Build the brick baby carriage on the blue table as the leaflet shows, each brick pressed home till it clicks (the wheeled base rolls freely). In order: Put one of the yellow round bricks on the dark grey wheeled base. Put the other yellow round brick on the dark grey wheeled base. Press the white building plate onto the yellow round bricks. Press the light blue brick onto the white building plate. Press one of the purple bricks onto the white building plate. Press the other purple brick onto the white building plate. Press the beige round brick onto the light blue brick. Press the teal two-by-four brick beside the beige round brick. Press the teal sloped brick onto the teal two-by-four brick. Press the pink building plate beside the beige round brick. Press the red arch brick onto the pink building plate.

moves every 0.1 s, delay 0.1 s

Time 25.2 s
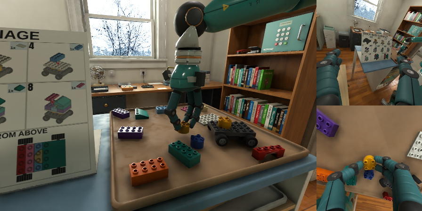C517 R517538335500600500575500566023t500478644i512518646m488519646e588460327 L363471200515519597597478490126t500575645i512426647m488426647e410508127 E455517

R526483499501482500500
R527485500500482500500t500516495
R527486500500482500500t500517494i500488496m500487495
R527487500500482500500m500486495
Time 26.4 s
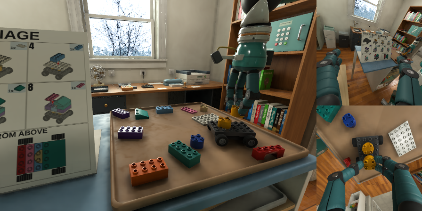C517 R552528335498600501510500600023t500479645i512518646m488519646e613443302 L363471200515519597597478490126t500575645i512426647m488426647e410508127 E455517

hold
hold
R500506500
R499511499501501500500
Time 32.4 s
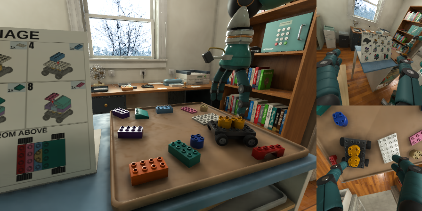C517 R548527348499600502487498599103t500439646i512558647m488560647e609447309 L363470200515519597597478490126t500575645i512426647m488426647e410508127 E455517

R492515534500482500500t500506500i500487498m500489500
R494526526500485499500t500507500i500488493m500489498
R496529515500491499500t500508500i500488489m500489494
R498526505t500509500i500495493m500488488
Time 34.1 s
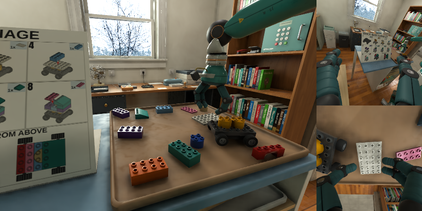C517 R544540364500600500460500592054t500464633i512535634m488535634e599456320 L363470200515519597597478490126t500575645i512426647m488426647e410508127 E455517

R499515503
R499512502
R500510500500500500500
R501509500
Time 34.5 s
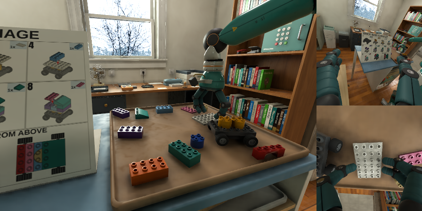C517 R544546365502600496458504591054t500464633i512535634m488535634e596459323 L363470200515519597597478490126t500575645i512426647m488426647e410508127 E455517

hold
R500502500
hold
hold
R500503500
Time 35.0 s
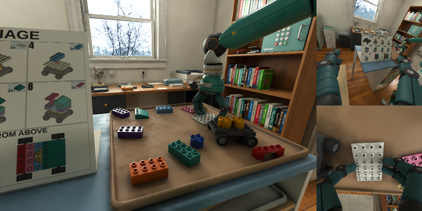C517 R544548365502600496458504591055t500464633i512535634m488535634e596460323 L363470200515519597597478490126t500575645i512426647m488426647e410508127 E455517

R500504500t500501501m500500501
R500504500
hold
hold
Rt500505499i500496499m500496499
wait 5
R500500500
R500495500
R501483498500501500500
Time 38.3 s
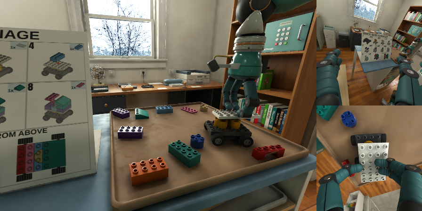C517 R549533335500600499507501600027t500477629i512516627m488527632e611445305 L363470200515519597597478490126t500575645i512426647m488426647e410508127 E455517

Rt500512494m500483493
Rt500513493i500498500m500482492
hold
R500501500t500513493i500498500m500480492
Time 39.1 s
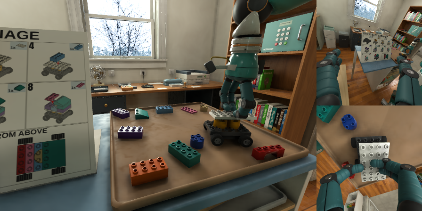C517 R548533335500600500507500600022t500480629i512510626m488528633e611445306 L363470200515519597597478490126t500575645i512426647m488426647e410508127 E455517

R501504500
R501507500501500500500
R501509500
R501512500501500499500
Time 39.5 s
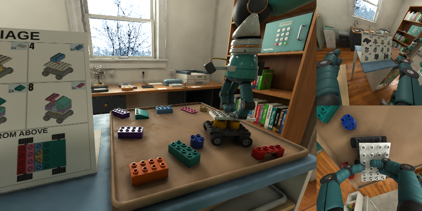C517 R548534335499600501507499600022t500480629i512509626m488528633e611445306 L363471200515519597597478490126t500575645i512426647m488426647e410508127 E455517

R501515500
R502518501
R502519501
R503519501t500514495m500479495
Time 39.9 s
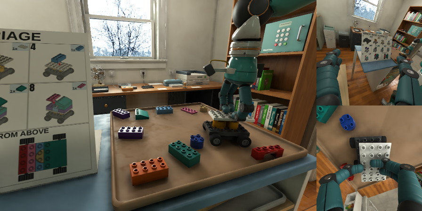C517 R548535335500600505507495600022t500480628i512509626m488529630e611446307 L363471200515519597597478490126t500575645i512426647m488426647e410508128 E455517

R503519501
hold
hold
hold
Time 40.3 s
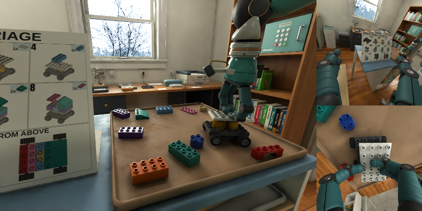C517 R548535336501600505507495600022t500480627i512509626m488529630e611446308 L363471200515519597597478490126t500575645i512426647m488426647e410508128 E455517

R503510501496501501500
R503502502495503501500
R503499505496503501500
R503497507497503501500
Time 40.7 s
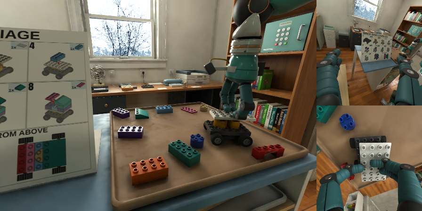C517 R548534335501600503509497600022t500480628i512509626m488529632e611445307 L363471200515519597597478490126t500575645i512426647m488426647e410508127 E455517

R502497505
Rm500478490
hold
hold
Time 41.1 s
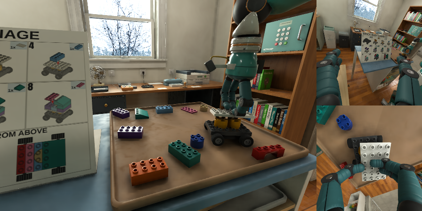C517 R549533337500600501511499599021t500482630i512509626m488529634e611445306 L363470200515519597597478490126t500575645i512426647m488426647e410508127 E455517

hold
hold
R501501500
R501502500
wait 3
R502500504504501500500
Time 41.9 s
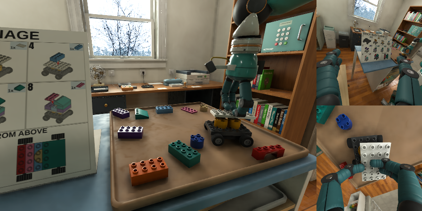C517 R549533337500600500511500599021t500482630i512509626m488529634e611445306 L363470200515519597597478490126t500575645i512426647m488426647e410508127 E455517

R504500507508501500500
R504499505506500500500
hold
hold
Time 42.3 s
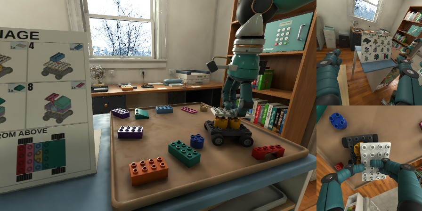C517 R550533339499600508512492599021t500482630i512509626m488529634e612444304 L363470200515519597597478490126t500575645i512426647m488426647e410508127 E455517

R500501500
R500501500501500500500
R502501502504501499500
R504501504507501498500
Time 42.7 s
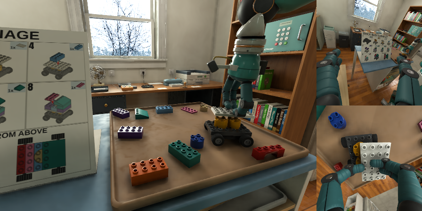C517 R550533339500600509512491599021t500482630i512509626m488529634e612444304 L363470200515519597597478490126t500575645i512426647m488426647e410508127 E455517

R503500504506501499500
hold
R500500500500500500500
hold
R500501500m500477489
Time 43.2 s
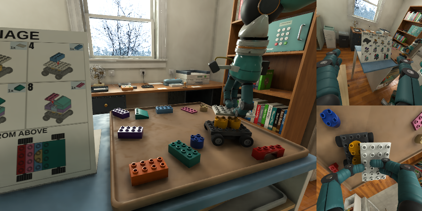C517 R551533340501599516513484598021t500482630i512509626m488529634e612443303 L363470200515519597597478490126t500575645i512426647m488426647e410508127 E455517

R502503503
R505504506
R504503505
hold
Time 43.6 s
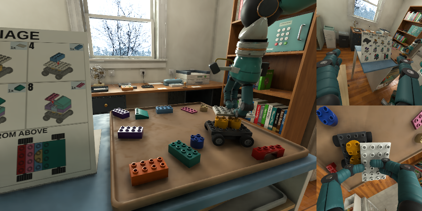C517 R553534342501599515513485598021t500482629i512509626m488529634e612443303 L363470200515519597597478490126t500575645i512426647m488426647e410508127 E455517

hold
R500502501
R499502500
R496500495500498500500t500511494m500477488
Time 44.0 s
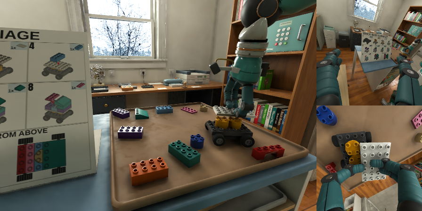C517 R553534342501599515513485598021t500482629i512509626m488529634e612443303 L363471200515519597597478490126t500575645i512426647m488426647e410508127 E455517

R493498489500496500500
R490498483501494500500
R488498480501494500500
R489500482500495500500
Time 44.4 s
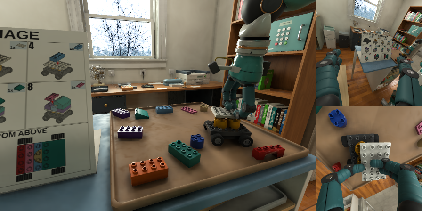C517 R549533337500599516506484599021t500481630i512509626m488529634e612443303 L363470200515519597597478490126t500575645i512426647m488426647e410508127 E455517

R491500486500496501500
R495501492
R498500498500499500500
hold
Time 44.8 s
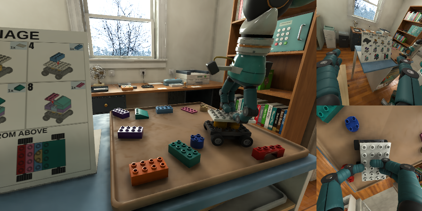C517 R546533332499599516502484599021t500481630i512509626m488529634e612443304 L363470200515519597597478490126t500575645i512426647m488426647e410508127 E455517

hold
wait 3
R500499500
hold
hold
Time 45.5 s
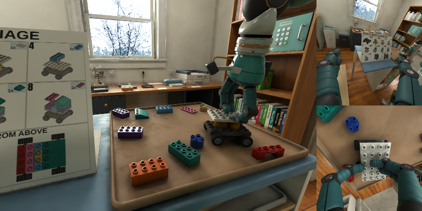C517 R546533332499599516502484599021t500481630i512509626m488529634e612443304 L363470200515519597597478490126t500575645i512426647m488426647e410508127 E455517

hold
R498500500499500500500
R496500499498500500500
R496501500
hold
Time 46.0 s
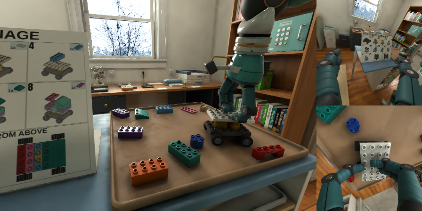C517 R545533332499599515501485599021t500481630i512509626m488529634e611444305 L363470200515519597597478490126t500575645i512426647m488426647e410508127 E455517

R500501500
hold
R500502500
R500503500
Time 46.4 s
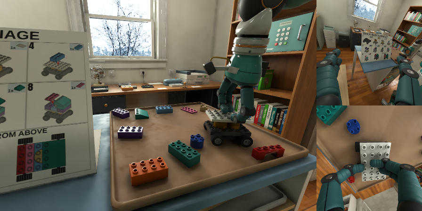C517 R545533332499599514502486599021t500481630i512509626m488529634e611444305 L363470200515519597597478490126t500575645i512426647m488426647e410508127 E455517

R500503500
R500503500
R500504500
R501505500
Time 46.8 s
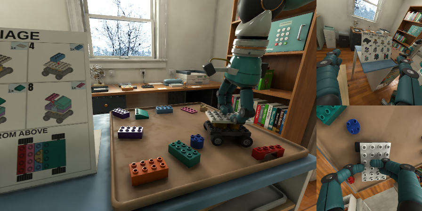C517 R545534332499599515502486599021t500481630i512509626m488529633e611444306 L363471200515519597597478490126t500575645i512426647m488426647e410508127 E455517

R501505500
hold
hold
R500501500
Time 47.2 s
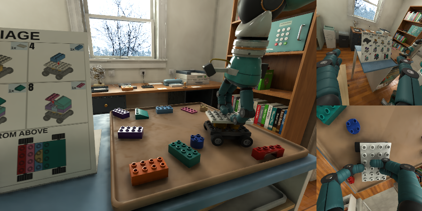C517 R545534332499599515502485599021t500481629i512509626m488530633e611444306 L363471200515519597597478490126t500575645i512426647m488426647e410508127 E455517

R500499500t500511495
R501498500
R501498500500500500500
hold
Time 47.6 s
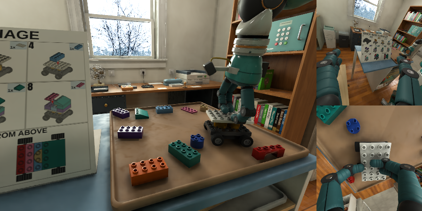C517 R545533332499599514502486599021t500481630i512509626m488529633e611444305 L363470200515519597597478490126t500575645i512426647m488426647e410508127 E455517

hold
hold
R500499501498500500500
R500499502496500499500
R499500501497500499500
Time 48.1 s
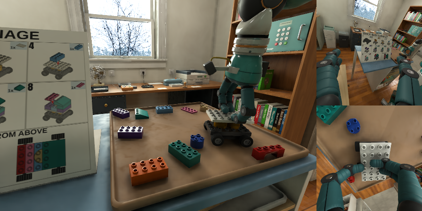C517 R545533332499599513502487599021t500481630i512509626m488529633e611444305 L363470200515519597597478490126t500575645i512426647m488426647e410508127 E455517

R499501500
R500502500
R501502500
R500503500
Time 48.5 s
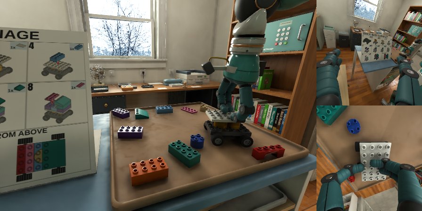C517 R545533332500599510502490599021t500481630i512509626m488529633e610445306 L363470200515519597597478490126t500575645i512426647m488426647e410508127 E455517

R500503500
R500505500
R500507500
R501509500
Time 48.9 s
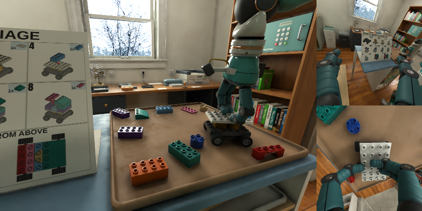C517 R545534332500599511502489599021t500481630i512509626m488529632e610445307 L363470200515519597597478490126t500575645i512426647m488426647e410508127 E455517

R501511500
R501512500
R501513500t500513493m500479493
hold
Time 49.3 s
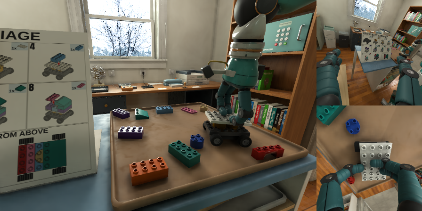C517 R545535332500599512502488599022t500481629i512509626m488529631e610445308 L363471200515519597597478490126t500575645i512426647m488426647e410508127 E455517

hold
R502511501
hold
hold
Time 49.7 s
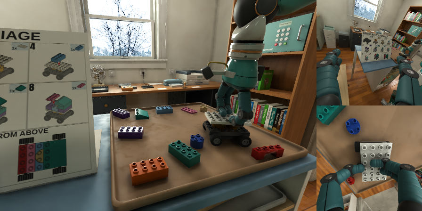C517 R544535332500599512501488599021t500481628i512509626m488530631e610446308 L363471200515519597597478490126t500575645i512426647m488426647e410508127 E455517

R502513501
R502514501
R502515501
R502516501
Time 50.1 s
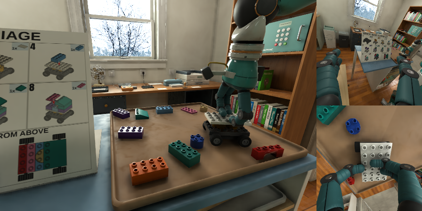C517 R544536332500599513501487599021t500482628i512509626m488531631e610446308 L363471200515519597597478490126t500575645i512426647m488426647e410508128 E455517

hold
hold
hold
R501505501499501500500
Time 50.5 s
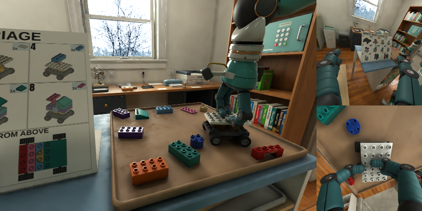C517 R544536332500599513501487599021t500482627i512509626m488531630e610446309 L363471200515519597597478490126t500575645i512426647m488426647e410508128 E455517

R500497500500500500500t500508497m500485497
R499496500t500503499m500494499
R500497500t500499498i500501500m500501498
Rt500498499i500502500m500503499
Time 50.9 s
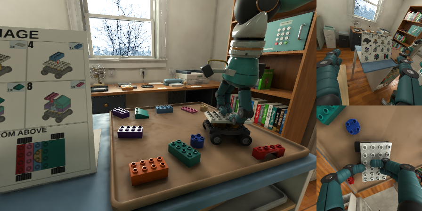C517 R544534332501599513501487599021t500482628i512509626m488530632e610445307 L363470200515519597597478490126t500575645i512426647m488426647e410508127 E455517

Rt500497498i500504500m500504502
Rt500497499m500504503
Rm500503503
hold
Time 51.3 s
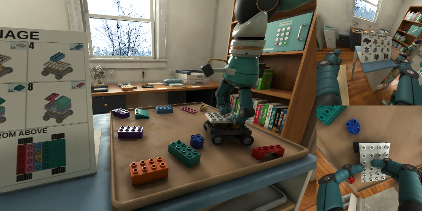C517 R544534332500599513501487599027t500479628i512512626m488533632e610445307 L363470200515519597597478490126t500575645i512426647m488426647e410508127 E455517

Ri500501500
R500501500m500502501
R500500500
R500497500
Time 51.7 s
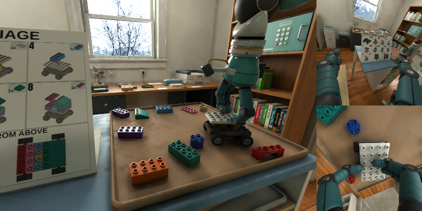C517 R544534332500599513501487599029t500477627i512514626m488534634e610445307 L363470200515519597597478490126t500575645i512426647m488426647e410508127 E455517

R500493500t500499500i500501500
R500488500t500498502i500509503m500498497
R500484500t500497502i500510503m500495496e505500495
R500484500t500497502i500509503m500493497
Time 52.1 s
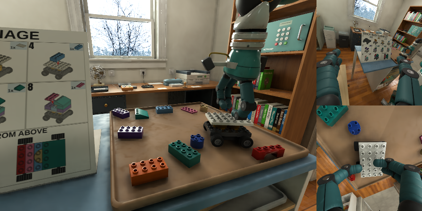C517 R544531332500599513501487599032t500477627i512516627m488535634e611444306 L363470200515519597597478490126t500575645i512426647m488426647e410508127 E455517

R500486500m500493498
R500492500
hold
Ri500501501
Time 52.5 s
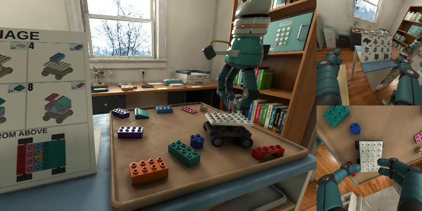C517 R544525332500599513501487599035t500474629i512524630m488527630e612444304 L363470200515519597597478490126t500575645i512426647m488426647e410508127 E455517

Rm500499500
hold
Rt500494506i500506506m500505506
Rt500480515i500521514m500520515
Rt500464517i500537516m500537516
Rt500464510i500540509m500540509
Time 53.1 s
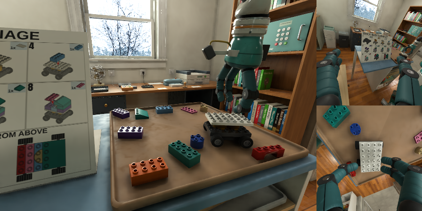C517 R544525332500599513501487599062t500461641i512539642m488539642e612444304 L363470200515519597597478490126t500575645i512426647m488426647e410508127 E455517

Rt500473502
Rt500485498i500512499m500512499
hold
hold
R493500510499507500500t500504500i500496500m500496500
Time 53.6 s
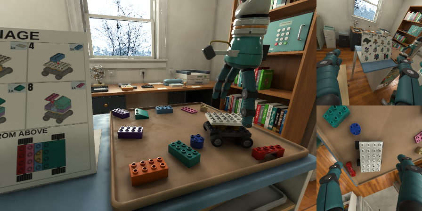C517 R544525332500599513501487599126t500426646i512574647m488574647e612444304 L363470200515519597597478490126t500575645i512426647m488426647e410508127 E455517

R486499520498515500500t500512500i500488500m500488500
R481499526498518500500t500512500
R481498526498518501500t500510499i500490499m500490499
R481499526498519501500t500507499i500490499m500490499
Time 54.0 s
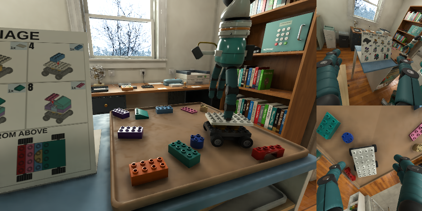C517 R539525339502599511518489598111t500436646i512563647m488563647e607447311 L363470200515519597597478490126t500575645i512426647m488426647e410508127 E455517

R482501526499519500500t500505500i500490500m500489500
R482504525499518500500t500505500i500489500m500489500
R482506525499518501500t500506500i500495500m500495500
R482507525499519501500t500508500i500496500m500496500
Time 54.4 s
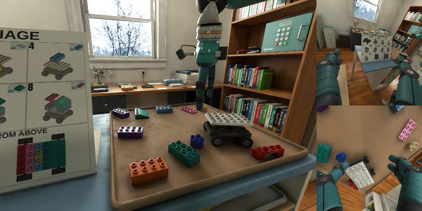C517 R531525350504600507545492589091t500443646i512551647m488551647e598453320 L363470200515519597597478490126t500575645i512426647m488426647e410508127 E455517

R482508525499519501500t500500501
R482508525499518501500t500505501i500491500m500491500
R482508526499518502500t500503500i500498500m500499500
R482507526499518502500t500504499
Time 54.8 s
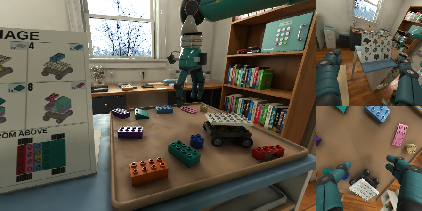C517 R524529360504600504568494573081t500448646i512546647m488546647e588459327 L363470200515519597597478490126t500575645i512426647m488426647e410508127 E455517

R482507525499518501500t500502499e474509511
R482508525499519501500e473509510
R482508525500519502500e475508508
R482507525500518502500e474510507
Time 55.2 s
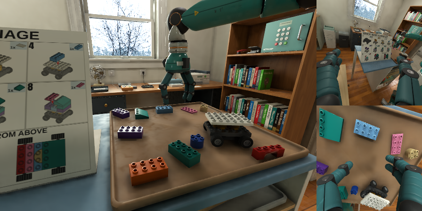C517 R516532371503600501585497552077t500452645i512546647m488546647e577464332 L363470200515519597597478490126t500575645i512426647m488426647e410508127 E455517

R483507524500518502500
R484507522500517502500
R486506520500514501500
R491504512500508501500
